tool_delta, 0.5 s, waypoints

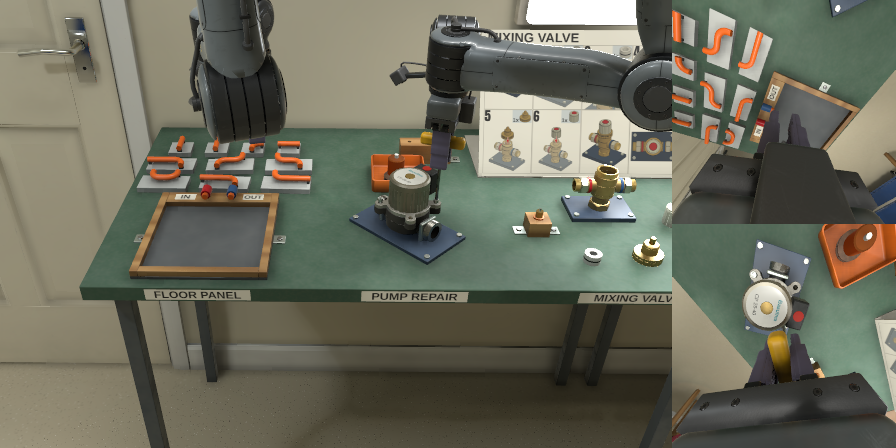R 181 549 1004, -1 100 0, 33 0 94, 21. L -143 534 1068, 0 100 0, 20 0 -98, 16. Base. Camera 701, 0 56 83, 100 0 0

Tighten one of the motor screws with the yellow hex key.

R501500494500500515494 L500500500
